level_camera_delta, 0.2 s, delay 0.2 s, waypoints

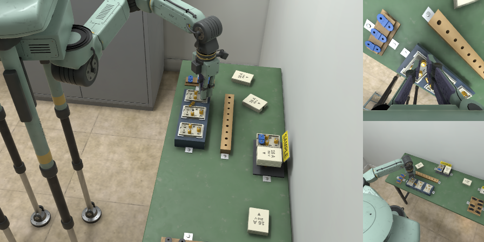R 83 928 1105, 0 100 0, 53 0 -85, 15. Base. Camera 993, 0 70 72, 100 -1 0

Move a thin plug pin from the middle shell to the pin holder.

R490480490490479513503 B500500500
